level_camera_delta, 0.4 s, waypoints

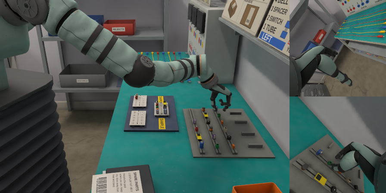R 280 460 874, 0 100 0, 100 0 -4, 12, tips 12 22 104, 12 56 105, 5 37 62. L -360 255 1283, 0 100 0, -38 0 -92, 81, tips 13 10 103, 18 -89 104, 3 -89 105. Base. Camera 511, -1 42 91, 100 2 0

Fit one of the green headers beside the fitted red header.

R500526500500499500501t500500500i500500500 L500500500 B500500500
